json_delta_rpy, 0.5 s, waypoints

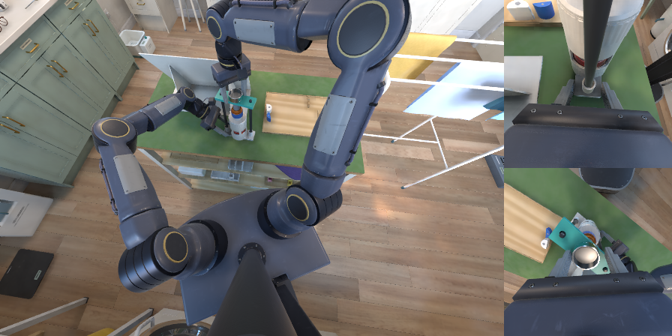R 490 -121 242, -1 0 -100, -18 98 0, 63. L 524 -71 18, -39 -59 -70, -83 55 0, 51. Base. Camera 28 -20 698, 36 -13 -92, -34 -94 0

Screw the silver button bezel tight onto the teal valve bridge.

{"right": {"position": {"x": -0.1, "y": -0.6, "z": -0.5}, "grip": 0.52}, "left": {"position": {"x": -0.2, "y": 0.0, "z": -1.6}, "rotation": {"roll": 0.2, "pitch": -0.1, "yaw": 0.0}, "grip": 0.38}, "base": {"forward": 0.0, "left": 0.1, "turn_left": 0.0}}
